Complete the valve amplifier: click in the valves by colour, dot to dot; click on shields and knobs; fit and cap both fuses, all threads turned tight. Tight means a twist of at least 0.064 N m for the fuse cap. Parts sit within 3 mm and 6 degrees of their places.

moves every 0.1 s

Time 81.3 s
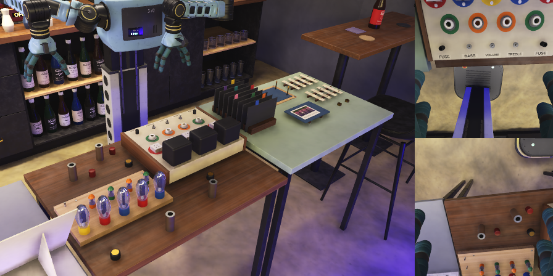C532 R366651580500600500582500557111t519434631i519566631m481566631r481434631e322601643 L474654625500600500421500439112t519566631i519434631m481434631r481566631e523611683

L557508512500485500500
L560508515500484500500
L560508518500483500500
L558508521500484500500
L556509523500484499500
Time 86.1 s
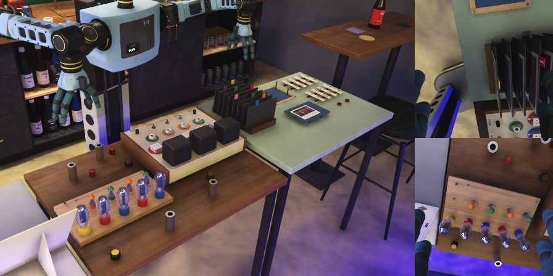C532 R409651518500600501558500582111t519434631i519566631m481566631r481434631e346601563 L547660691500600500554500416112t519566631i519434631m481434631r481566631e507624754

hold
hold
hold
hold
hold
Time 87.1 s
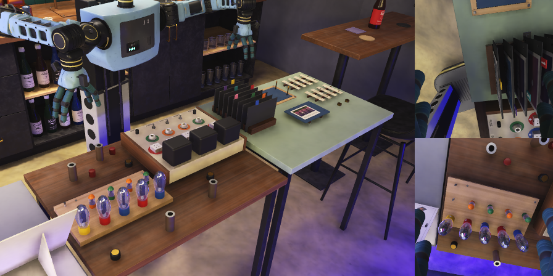C532 R409650519500600500558500582111t519434631i519566631m481566631r481434631e347601563 L547660692500600500554500416112t519566631i519434631m481434631r481566631e508624754

hold
R502500502501498498500
R507501505503495494500e500501500
R515503508505491490500e500500500
R523504511507487484500e500500500
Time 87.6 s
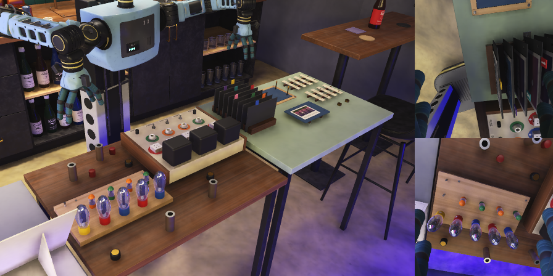C532 R412651521507600505552492585111t519434631i519566631m481566631r481434631e346601563 L547660692500600500554500416112t519566631i519434631m481434631r481566631e508624754

R531503513508483478500e499503499
R538500514508480472500e498505499
R544494514507479465500e498504500
R549487511505480459500e498504500
R552478505501483453500e498504500
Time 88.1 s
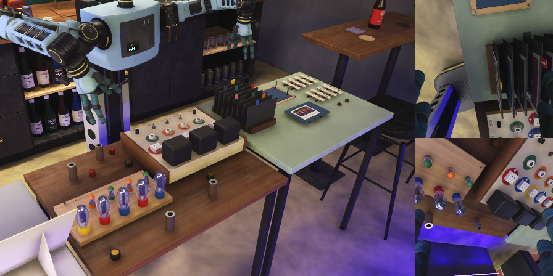C532 R431649528546586524515466593111t519434631i519566631m481566631r481434631e346603563 L547660692500600500554500416112t519566631i519434631m481434631r481566631e508624754

R553469495495488449500e498505500
R548462481490496447500e497507500
R540457464484505447500e497507500
R527458445480516451500e497507500
R510464426477528458500e498505500
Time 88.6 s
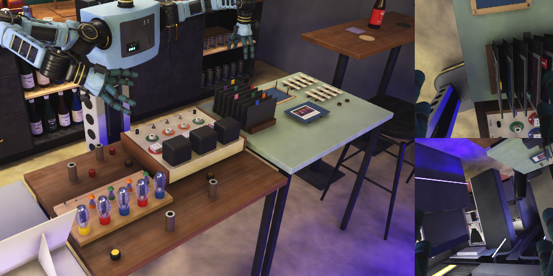C532 R451632515593535513494480598111t519434631i519566631m481566631r481434631e346605562 L547660692500600500554500416112t519566631i519434631m481434631r481566631e508624754

R491477412476538468500e496508501
R470496403478546482500e496508501
R450519402483551496500e496509501
R433539409490553509500e496510501
R427549425500550518500e495514500
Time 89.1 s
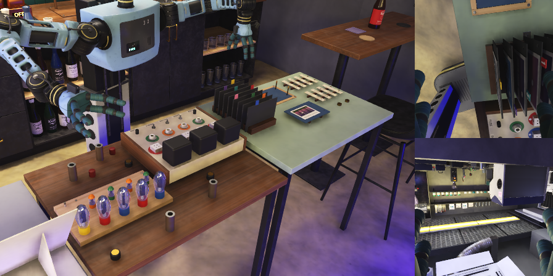C532 R440633477587512452548503588111t519434631i519566631m481566631r481434631e345608562 L547660692500600500554500416112t519566631i519434631m481434631r481566631e508624754

R436546450512542520500e493520501
R457536478522528518500e493527500
R483532505530513515500e496534496
R502540521537500513500e503536489
R510554523540495513500e515533477
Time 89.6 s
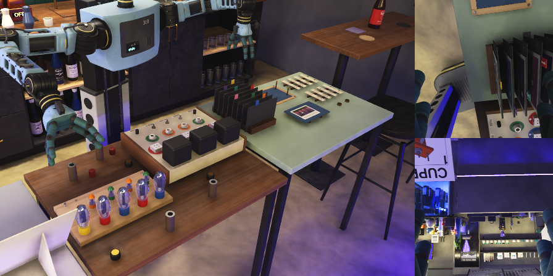C532 R423653467556554437576497564111t519434631i519566631m481566631r481434631e343619561 L547660692500600500554500416112t519566631i519434631m481434631r481566631e508624754

R509566518541495516500e528528469 Le499500500
R506565513538496520500e536518464
R501552512534497523500e541508465
R496534513529498525500e541501469
R491516514525499524500e539496474
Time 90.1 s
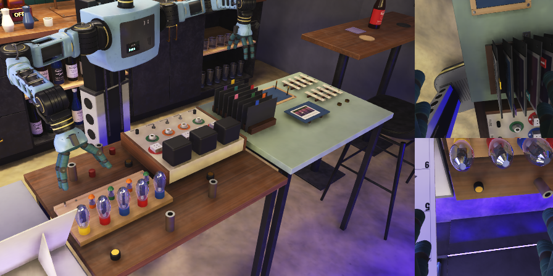C532 R424677473534591477576488564111t519434631i519566631m481566631r481434631e357626548 L547660692500600500554500416112t519566631i519434631m481434631r481566631e508624754

R487501512521500523500e535489479 Le500498500
R484490510517500521500e532485484
R482481507513501519500e527482488
R482478505510502516500e522482492
R485479504507502512500e517484494
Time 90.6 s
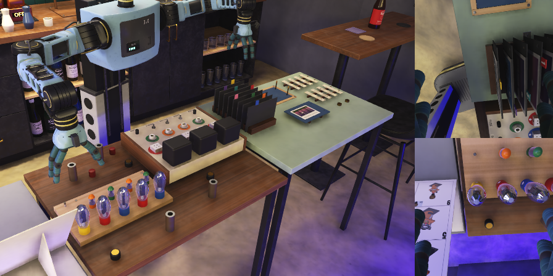C532 R417673477507600497578496562111t519434631i519566631m481566631r481434631e369621542 L547660692500600500554500416112t519566631i519434631m481434631r481566631e507624754

R488483503505502509500
R492488502
R496495502501501503500
R498498501
R499499501
hold
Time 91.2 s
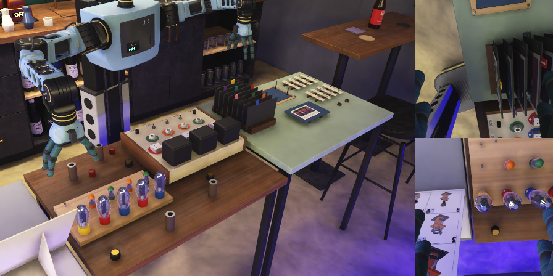C532 R414669477500600500580500561111t519434631i519566631m481566631r481434631e372618542 L547660692500600500554500416112t519566631i519434631m481434631r481566631e507624754

hold
hold
hold
R499499502
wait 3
R499501502t500507500i500493500m500493500r500507500
R499506502t500512500i500488500m500488500r500512500
R499523501t500512500i500489500m500489500r500512500
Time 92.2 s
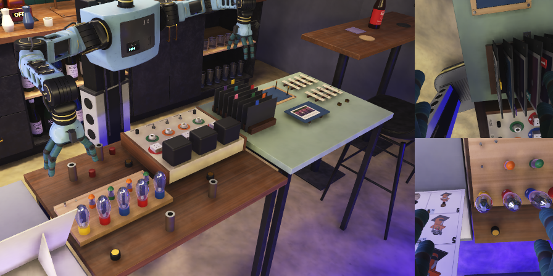C532 R414670478500600500579500561103t519441631i519560632m481560632r481440632e371619542 L547660692500600500554500416112t519566631i519434631m481434631r481566631e507624754

R499541501t500511500i500489500m500489500r500511500
R499556501t500511500i500489500m500489500r500511500
R499560501t500511500i500489500m500489500r500511500
R499553502500500500500t500511500i500489500m500489500r500511500
R499541502t500511500i500489500m500489500r500511500
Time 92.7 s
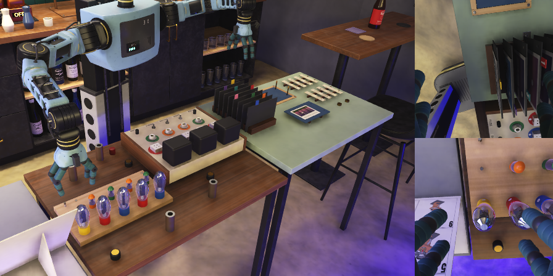C532 R414689478500600500579500561073t519456631i519546632m481546632r481455632e373623541 L547660692500600500554500416112t519566631i519434631m481434631r481566631e507624754

R499525502t500511500i500489500m500489500r500511500
Rt500511500i500489500m500489500r500511500
Rt500505500i500490500m500490500r500510500
Rt500504499i500495499m500495499r500505499
Rt500505499i500495499m500495499r500505499
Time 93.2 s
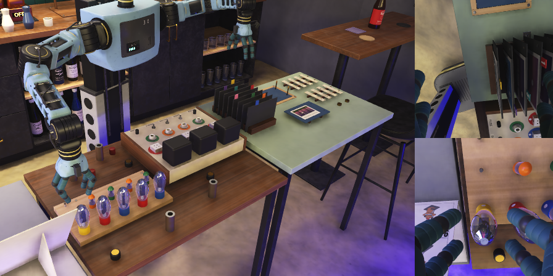C532 R414697478500600500580500561044t519470631i519531632m481531632r481469632e374624541 L547660692500600500554500416112t519566631i519434631m481434631r481566631e507624754

Rt500512497i500484496m500484496r500516496
Rt500500501i500499500m500499500r500501500
Rt500496501
R503502497
R508507489500499500500
